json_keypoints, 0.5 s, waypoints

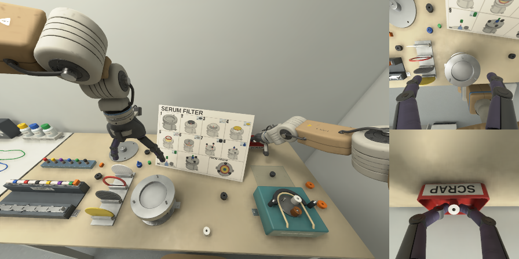R 669 -322 31, 64 -3 -76, 7 100 2, 15, tips 0 -16 145, 0 15 145. L 363 190 230, 0 0 -100, 0 -100 0, 126, tips 0 75 146, 0 -74 147. Base. Camera 111 3 553, 78 4 -63, 4 -100 0
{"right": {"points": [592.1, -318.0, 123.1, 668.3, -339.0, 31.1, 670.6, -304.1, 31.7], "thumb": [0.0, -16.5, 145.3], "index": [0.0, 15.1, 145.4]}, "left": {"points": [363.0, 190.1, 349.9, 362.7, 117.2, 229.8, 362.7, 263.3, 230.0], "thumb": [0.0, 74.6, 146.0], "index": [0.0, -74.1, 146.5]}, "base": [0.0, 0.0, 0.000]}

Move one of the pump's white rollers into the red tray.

{"right": {"points": [592.0, -318.0, 120.4, 667.9, -344.1, 28.3, 670.9, -299.2, 29.1], "thumb": [0.0, -21.7, 145.5], "index": [0.0, 19.4, 145.6]}, "left": {"points": [362.6, 190.1, 350.0, 362.4, 117.1, 230.0, 362.4, 263.2, 230.1]}, "base": [0.1, 0.0, 0.000]}
